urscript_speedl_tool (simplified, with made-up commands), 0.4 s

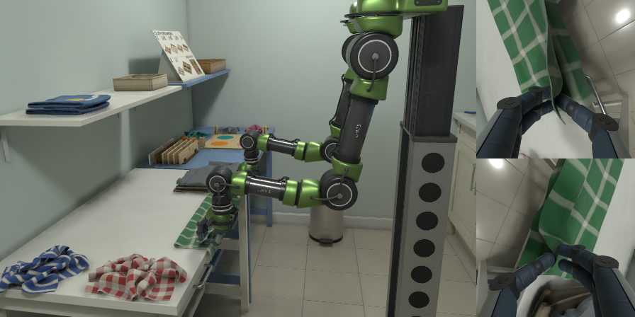R -37 621 1637, -57 79 -24, -73 -61 -31, 3, tips 0 -10 143, 12 10 146, -12 10 145. L -124 621 1230, -44 79 44, 55 62 -56, 0, tips 0 8 144, 12 -7 146, -12 -8 146. Base. Camera 1451, -1 28 96, 100 3 0

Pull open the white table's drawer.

right: speedl(in_tool([0.003, 0.015, -0.001, 0.00, 0.00, 0.00]), a=5)
right: rq_move(197)
right: set_thumb([0.000, -0.015, 0.001])
right: set_index([0.000, 0.016, 0.002])
right: set_middle([0.000, 0.016, 0.001])
left: speedl(in_tool([-0.001, -0.015, -0.002, 0.00, 0.00, 0.00]), a=5)
left: rq_move(204)
left: set_thumb([0.000, 0.017, -0.001])
left: set_index([0.000, -0.016, -0.002])
left: set_middle([0.000, -0.015, -0.001])
set_base([0.000, 0.000, 0.000])
